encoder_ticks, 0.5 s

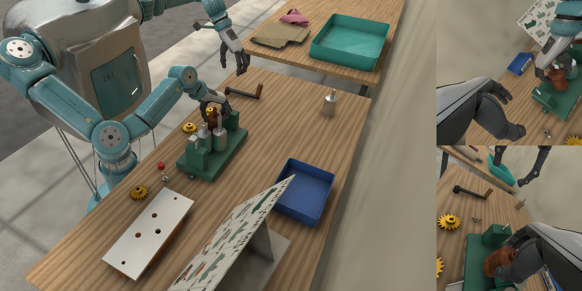R joints 62 4 -70 98 36 -78 33, 439 117 123, 0 1 -100, 68 74 1, 41, tips 15 17 124, 22 73 125, 4 74 125. L joints 81 81 -68 136 68 -68 44, 420 280 231, 0 0 -100, -97 26 0, 58, tips 15 -10 124, 22 -83 126, 5 -84 125. Torso joints 308. Base. Camera 852 -625 797, -34 64 -69, 88 48 1
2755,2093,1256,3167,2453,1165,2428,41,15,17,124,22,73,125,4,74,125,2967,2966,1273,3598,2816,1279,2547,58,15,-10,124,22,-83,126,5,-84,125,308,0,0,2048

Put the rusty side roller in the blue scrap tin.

2835,2071,1307,3195,2523,1078,2443,26,19,57,111,20,47,117,4,60,121,2965,2966,1272,3599,2814,1281,2548,58,16,-10,124,22,-83,126,5,-84,125,309,0,0,2048
